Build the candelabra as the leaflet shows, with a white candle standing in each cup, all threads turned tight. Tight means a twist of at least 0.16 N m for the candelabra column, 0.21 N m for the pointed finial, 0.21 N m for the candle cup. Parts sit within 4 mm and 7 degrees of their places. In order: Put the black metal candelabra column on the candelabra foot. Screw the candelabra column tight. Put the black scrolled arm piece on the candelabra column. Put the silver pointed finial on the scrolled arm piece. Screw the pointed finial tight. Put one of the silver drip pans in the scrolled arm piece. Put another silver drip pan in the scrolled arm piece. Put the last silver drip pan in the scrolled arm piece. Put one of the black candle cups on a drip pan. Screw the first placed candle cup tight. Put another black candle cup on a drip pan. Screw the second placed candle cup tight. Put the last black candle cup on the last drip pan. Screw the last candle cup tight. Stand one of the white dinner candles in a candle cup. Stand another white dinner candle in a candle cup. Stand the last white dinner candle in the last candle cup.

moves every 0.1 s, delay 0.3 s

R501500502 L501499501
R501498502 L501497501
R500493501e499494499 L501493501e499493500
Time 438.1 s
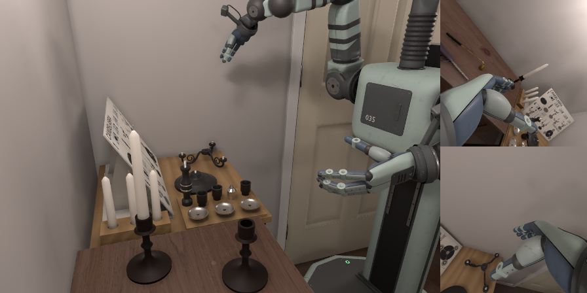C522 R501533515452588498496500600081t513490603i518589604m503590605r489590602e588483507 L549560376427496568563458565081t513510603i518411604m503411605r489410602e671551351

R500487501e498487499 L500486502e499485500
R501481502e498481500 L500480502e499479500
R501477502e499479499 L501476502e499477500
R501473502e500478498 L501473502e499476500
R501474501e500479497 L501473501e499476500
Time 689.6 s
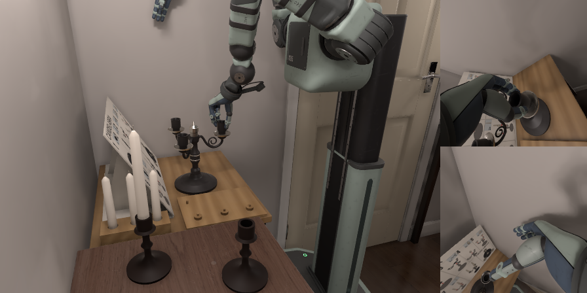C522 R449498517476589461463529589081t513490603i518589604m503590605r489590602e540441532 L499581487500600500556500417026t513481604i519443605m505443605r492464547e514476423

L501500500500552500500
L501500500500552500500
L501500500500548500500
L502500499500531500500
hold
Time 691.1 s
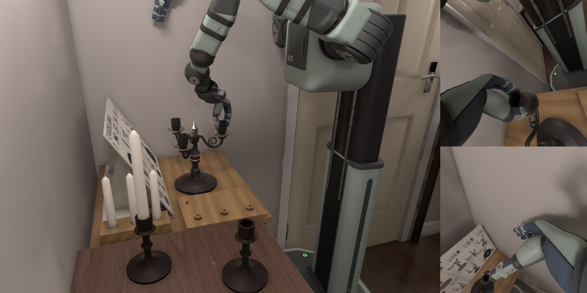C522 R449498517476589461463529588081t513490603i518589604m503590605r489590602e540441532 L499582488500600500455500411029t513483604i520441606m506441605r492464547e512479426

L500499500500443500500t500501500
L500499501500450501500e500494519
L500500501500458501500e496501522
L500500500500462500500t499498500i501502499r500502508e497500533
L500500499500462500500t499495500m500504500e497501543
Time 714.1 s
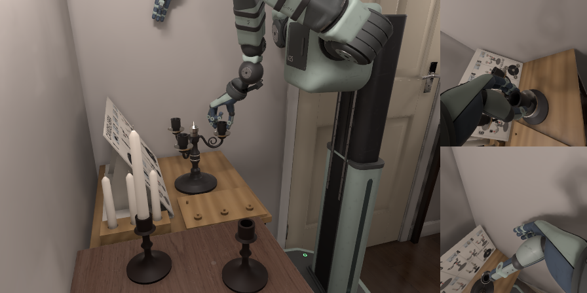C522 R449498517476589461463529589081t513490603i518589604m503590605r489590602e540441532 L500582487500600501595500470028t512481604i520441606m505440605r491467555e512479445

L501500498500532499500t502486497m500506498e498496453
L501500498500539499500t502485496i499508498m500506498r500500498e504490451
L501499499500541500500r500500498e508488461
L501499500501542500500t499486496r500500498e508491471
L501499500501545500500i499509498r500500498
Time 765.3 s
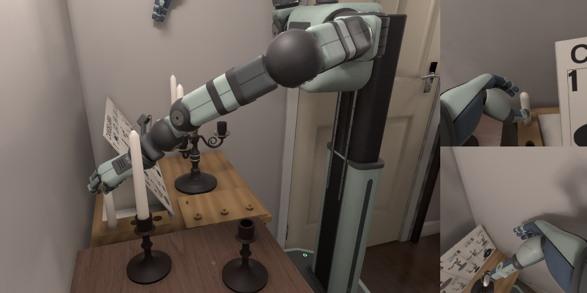C522 R449498516476589461463529589081t513490603i518589604m503590605r489590602e540441532 L432591409460578547576500565039t513487604i520435605m505435605r492467555e528518379

L499503503
L499503503t500496500i500504500m500503500
L499503503t500495500i500505500m500505500
L499503504t500495500i500505500
L499503504t500495500i500506500m500505500
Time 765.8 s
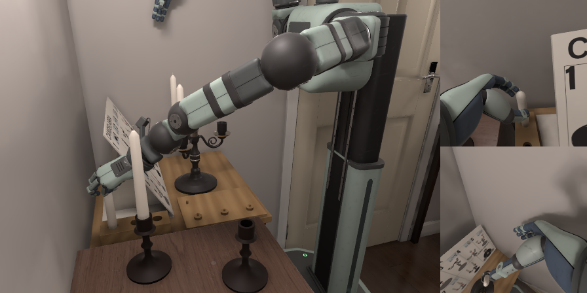C522 R449498516476589461463529589081t513490603i518589604m503590605r489590602e540441532 L431593411460578547576500565039t513487604i520435605m505435605r492467555e527520381

L499502503t500496500i500505500m500505500
Lt500496500i500506500m500505500
Lt500496500i500506500m500505500
Lt500496500i500506500m500505500
Lt500496500i500506500m500505500
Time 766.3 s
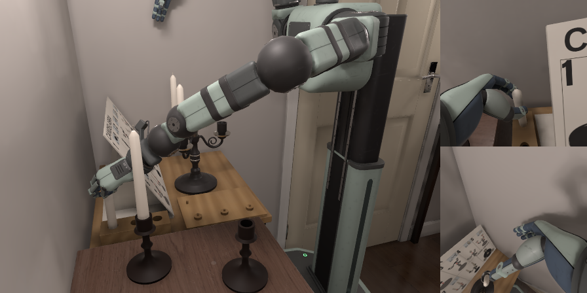C522 R449498517476589461463529589081t513490603i518589604m503590605r489590602e540441532 L430595412460578547576500565024t513480605i520444606m505443605r492467555e525521382

Lt500496500i500506500m500505500
Lt500499500i500504500m501500500
Lt500492498i499503499m500502499
Lt501485495i499505497m500505497r500500498
Lt502481493i498508496m499508496
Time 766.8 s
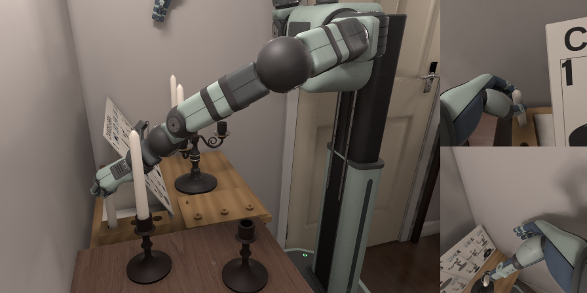C522 R449498516476589461463529589081t513490603i518589604m503590605r489590602e540441532 L430595412460578547576500565014t513477605i520451606m505449606r492467555e525521382

Lt502486495i499507497m500507497r500500497
L501494501t501487496
L501485501m500507497r500500498
L502477501r500500498
L503474501
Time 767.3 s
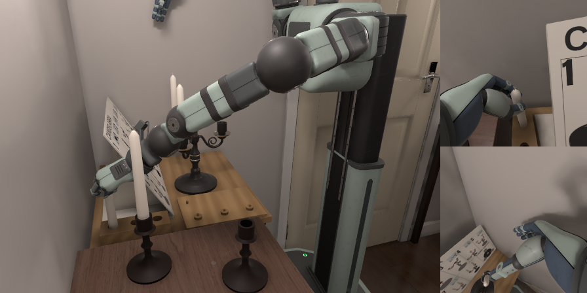C522 R449498516476589461463529589081t513490603i518589604m503590605r489590602e540441532 L430595412460578547576500565011t513474604i520452605m505448605r492467553e525520382

L508473504499502500500t502486496r500500498e508489492
L517471508499505500500t502485495m499508497r500500498e514487487
L527468514499509500500i498507497r500499498
L533464518499511500500
L537464521499512499500t502485495r500499499
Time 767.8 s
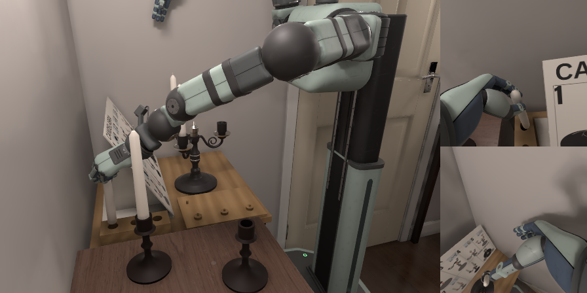C522 R449498517476589461463529589081t513490603i518589604m503590605r489590602e540441532 L432584413460579547578501563011t513474604i520452605m505448605r492466550e530514378

L537465523499512499500
L537466526500512500500
L537467529500512500500m500508496r500499499
L536469531499512499500
L536471532499512499500
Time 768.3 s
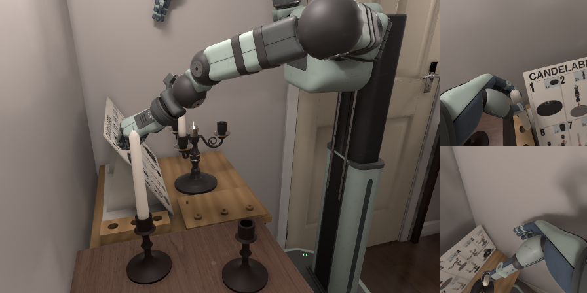C522 R449498516476589461463529589081t513490603i518589604m503590605r489590602e540441532 L450566422470580552588502547011t513474604i520452605m505449605r492465548e543503370

L535473535499512500500
L534476537500512500500e503491501
L534478540500512499500
L533481541499512499500
L531484544499512500500
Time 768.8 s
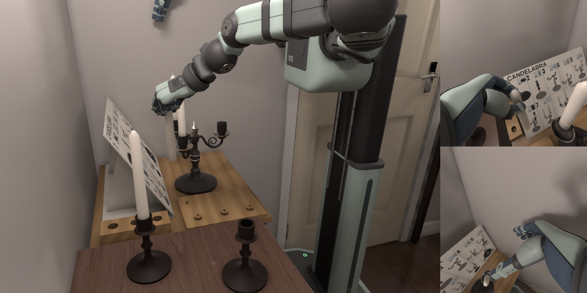C522 R449498516476589461463529589081t513490603i518589604m503590605r489590602e540441532 L469551438482581556596502527011t513474604i520452605m505449605r492464547e549496368

L530487546499512500500
L528490548499512499500
L526492549499512499500
L523496550500512500500e471485527
L521500550500512500500e468490532
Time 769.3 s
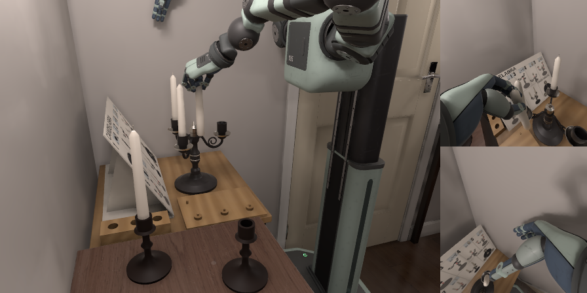C522 R449498516476589461463529589081t513490603i518589604m503590605r489590602e540441532 L486543460495582558600502506011t513474604i520452605m505449605r492464547e542487375

L517502543500510500500
L512502532500507500500
L507501520500504500500
hold
L502499502500501500500
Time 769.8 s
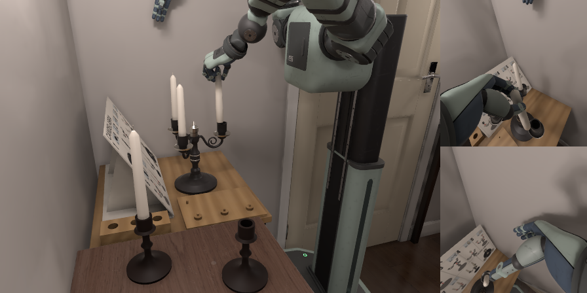C522 R449498517476589461463529589081t513490603i518589604m503590605r489590602e540441532 L498543484507582557599501486011t513474604i520452605m505449605r492464547e528480390

hold
hold
L501500500
hold
hold
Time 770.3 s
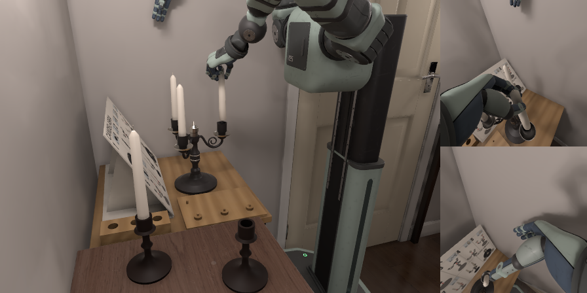C522 R449498517476589461463529589081t513490603i518589604m503590605r489590602e540441532 L499543487509582556599501483011t513474604i520452605m505449605r492464547e527479392

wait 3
L502500499
Lt500485495r500499500
hold
hold
L500501502499500501500
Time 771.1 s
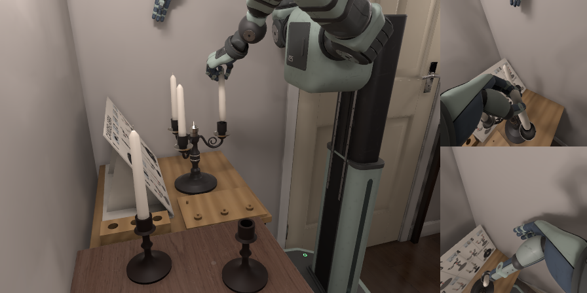C522 R449498517476589461463529589081t513490603i518589604m503590605r489590602e540441532 L499543487509582556599501483011t513474604i520452605m505449605r492464547e527479392

L499503503498500502500
hold
hold
hold
hold
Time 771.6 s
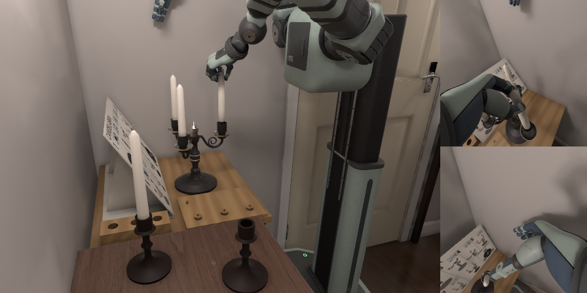C522 R449498517476589461463529589081t513490603i518589604m503590605r489590602e540441532 L498544487508583555598502483011t513474604i520452605m505449605r492463547e526479393

hold
L502500501499500500500
L502501501
L503502501
L503503501
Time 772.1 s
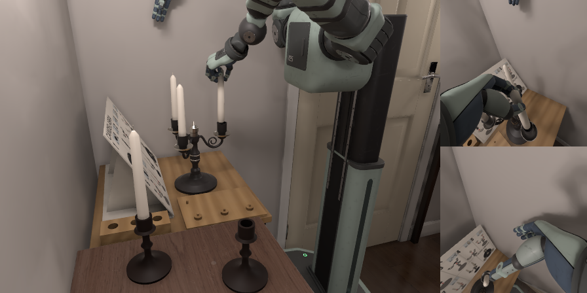C522 R449498517476589461463529589081t513490603i518589604m503590605r489590602e540441532 L498544487508583555599502483011t513474604i520452605m505449605r492463547e526479394

L502504500
L501505500
L501505500
L501505501
L501505501
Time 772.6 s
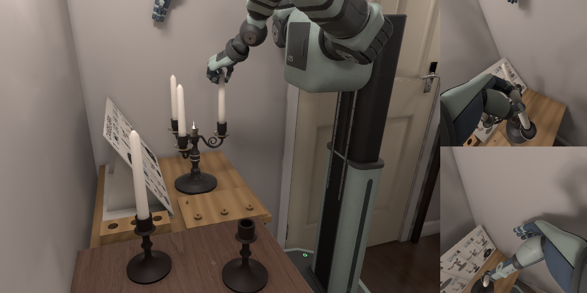C522 R449498517476589461463529589081t513490603i518589604m503590605r489590602e540441532 L499546488508584554598502483011t513474604i520452605m505449605r492463547e525480394

L501505501
L502505500
L502505500
L501505500
L501505500
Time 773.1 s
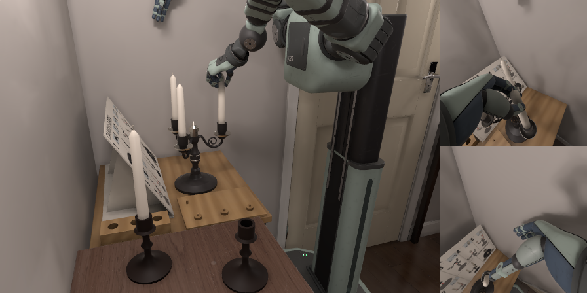C522 R449498517476589461463529589081t513490603i518589604m503590605r489590602e540441532 L499549488508584554599502483011t513474604i520452605m505449605r492463547e523481394

L501504500
hold
hold
L501501501t501489496i499505498m500506497
Lt500496499i500502499m500502499
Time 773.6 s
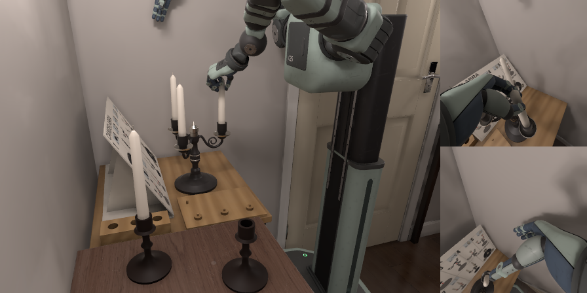C522 R449498517476589461463529589081t513490603i518589604m503590605r489590602e540441532 L499551488508584554599502483011t513474604i520452605m505449605r492463547e522484394

Lt500501500i500499500m500499500
hold
Li500499500m500499500
Lt500501500i500499500m500499500
Lt500503500i500497500m500497500
Lt500507500i500491500m500493500r500501502
Lt500510500i500487500m500490500r500502505
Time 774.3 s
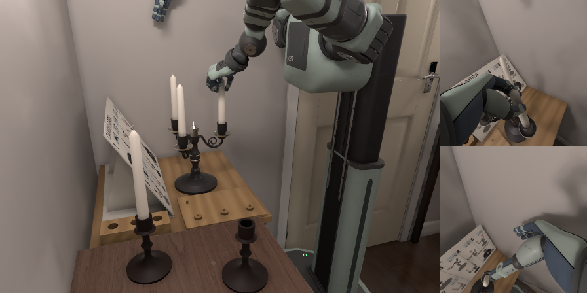C522 R449498517476589461463529589081t513490603i518589604m503590605r489590602e540441532 L499552488508584554599502483015t513476604i520450605m505447605r492463547e522484394

Lt500507500r500502506
Li500494500r500501505
Lr500501503
L501498499r500500502
L501492495
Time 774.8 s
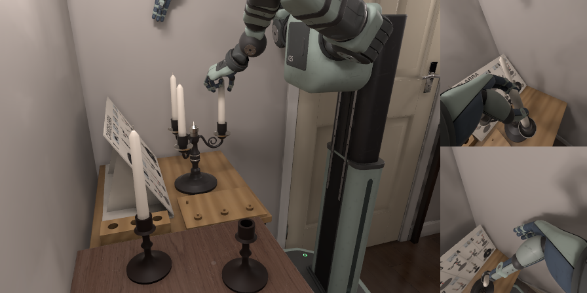C522 R449498517476589461463529589081t513490603i518589604m503590605r489590602e540441532 L499552488508584554599502483036t513485604i520437605m505436605r492466553e522484394

L501485491r500500501
L500479486
L499477482t500502500i500497500m500498500
L500477475t500505500i500494500m500494500e529500472
L500478469t500509500i500491500m500491500e533506468
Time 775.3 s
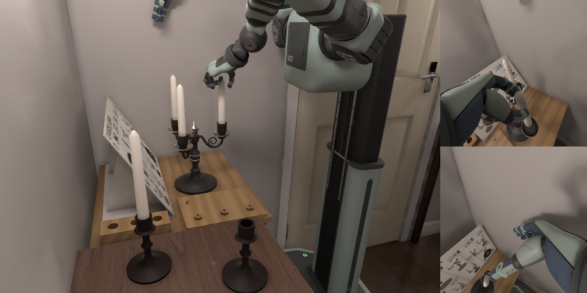C522 R449498517476589461463529589081t513490603i518589604m503590605r489590602e540441532 L499547484508584554599502483037t513486604i520437605m505436605r492466555e527481390

L500479462t500509500i500491500m500491500e540510466
L500480459e543512468
L501481460e541515473
L501482464
L501486472
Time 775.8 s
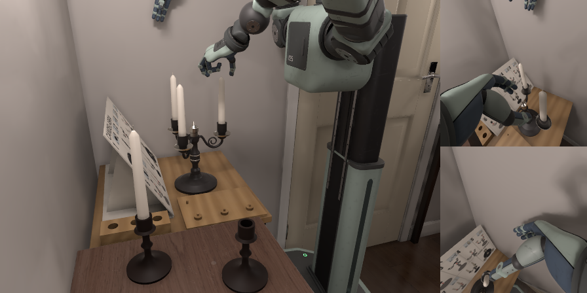C522 R449498517476589461463529589081t513490603i518589604m503590605r489590602e540441532 L497535467508584554599502483057t512495604i520426605m505426605r492466555e546484374

L500491482
L500496492
hold
hold
L501499501
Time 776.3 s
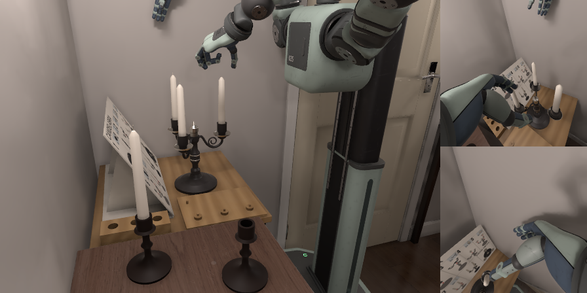C522 R449498516476589461463529589081t513490603i518589604m503590605r489590602e540441532 L497529453507584554599502483059t512496604i520425605m505425605r492466555e559489367

L501499501
hold
hold
hold
hold
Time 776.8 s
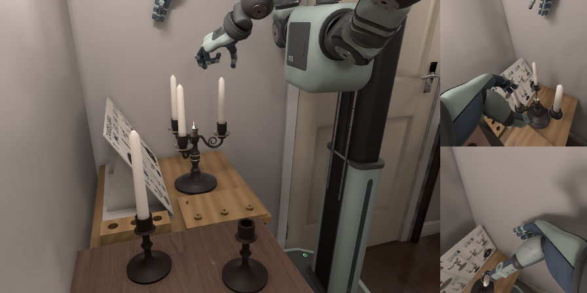C522 R449498516476589461463529589081t513490603i518589604m503590605r489590602e540441532 L497529453507584554599502483059t512496604i520425605m505425605r492466555e559489367

hold
hold
hold
hold
hold
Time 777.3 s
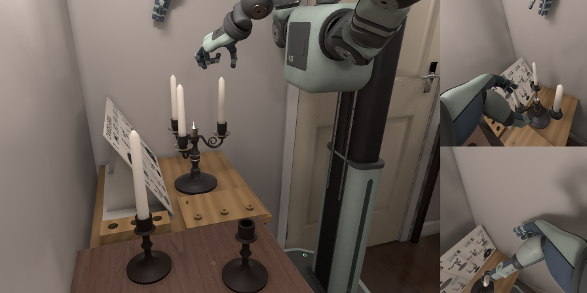C522 R449498516476589461463529589081t513490603i518589604m503590605r489590602e540441532 L497529453507584554599502483059t512496604i520425605m505425605r492466555e559489367

done
